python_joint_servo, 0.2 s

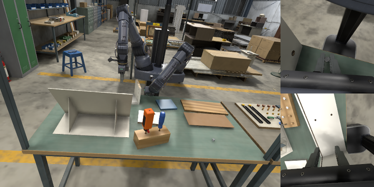R joints 23 20 8 109 -27 50 -85, 403 -330 174, -1 4 -100, -100 5 1, 40. L joints -24 79 7 72 7 71 42, 334 -118 40, -69 -15 -71, -20 98 -1, 12. Torso joints 589. Base. Camera 1476 -290 682, -87 8 -49, 4 99 11
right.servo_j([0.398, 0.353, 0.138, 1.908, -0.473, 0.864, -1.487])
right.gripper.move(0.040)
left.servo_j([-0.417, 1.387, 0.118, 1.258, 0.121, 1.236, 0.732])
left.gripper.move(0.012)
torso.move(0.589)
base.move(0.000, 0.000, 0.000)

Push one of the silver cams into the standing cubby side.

right.servo_j([0.428, 0.375, 0.103, 1.929, -0.389, 0.815, -1.345])
right.gripper.move(0.000)
left.servo_j([-0.403, 1.284, 0.168, 1.417, 0.096, 1.092, 0.609])
left.gripper.move(0.000)
